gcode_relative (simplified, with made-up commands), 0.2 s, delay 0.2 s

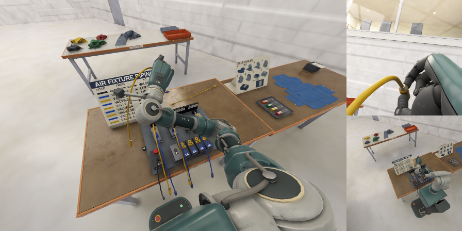R 565 -156 1317, 87 -34 -35, 17 -47 87, 2, tips 17 35 107, 19 59 108, 7 43 67, -10 40 59, -20 36 57. Base. Head -23 50. Camera 124 -33 1562, 59 -25 -77, -39 -92 0

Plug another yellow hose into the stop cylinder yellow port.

G91 G1 X-0.6 Y41.5 Z3.5 A0.6 B-0.3 C5.5 S0.0
